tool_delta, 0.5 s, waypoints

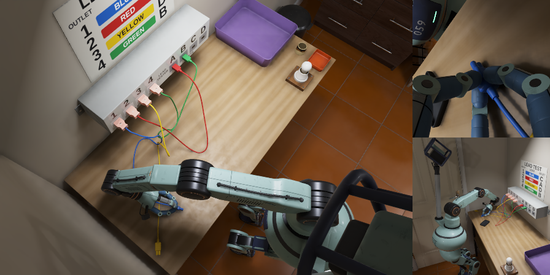R -73 1176 205, 82 53 -23, -51 85 14, 6, tips 0 -8 143, 12 5 145, -12 5 145. Base. Camera 1978, 4 92 39, 100 -4 0

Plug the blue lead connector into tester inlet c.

R500484490500500500513t500520487i470485476m530485476 B500500500
